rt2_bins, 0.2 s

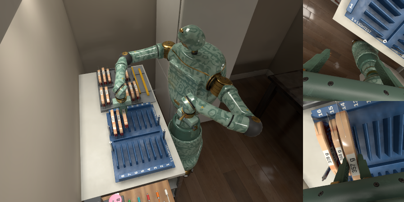R 530 -99 147, 0 0 -100, -94 35 0, 22. L 344 275 245, 0 0 -100, 0 -100 0, 110. Base. Camera 863 689 1131, -40 -56 -72, -82 58 0

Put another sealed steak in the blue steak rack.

0 128 128 122 128 128 128 216 128 128 128 128 128 128 0 128 128 128
